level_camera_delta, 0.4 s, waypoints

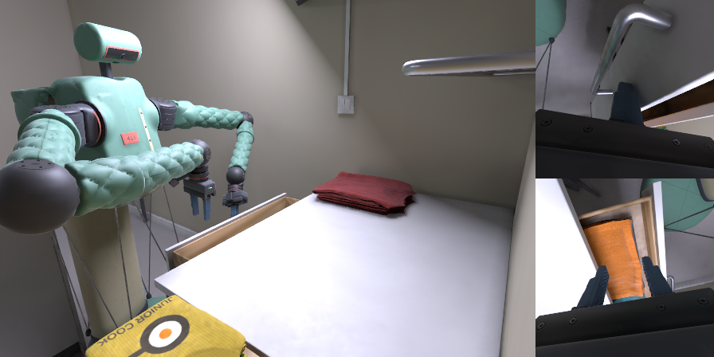R -241 392 931, -4 100 3, -77 -5 64, 50. L -169 538 1195, -2 76 -65, 85 -33 -41, 0. Base. Camera 1285, -1 29 96, 100 4 0

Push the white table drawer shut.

R500499500500500500500 L537499469497493488500 B500500500
